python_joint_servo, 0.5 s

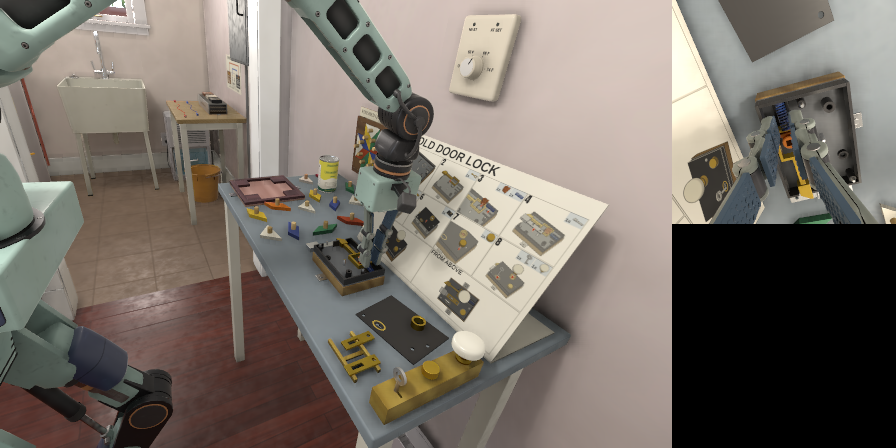R joints 9 49 12 83 -5 50 -96, 604 19 64, -1 10 -100, -99 -15 0, 14. Torso joints 347. Base. Camera 308 -491 429, 34 82 -46, 94 -34 9
arm.servo_j([0.151, 0.855, 0.213, 1.445, -0.084, 0.870, -1.677])
arm.gripper.move(0.014)
torso.move(0.347)
base.move(0.000, 0.000, 0.000)

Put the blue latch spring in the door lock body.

arm.servo_j([0.066, 0.834, 0.151, 1.466, -0.150, 0.852, -1.589])
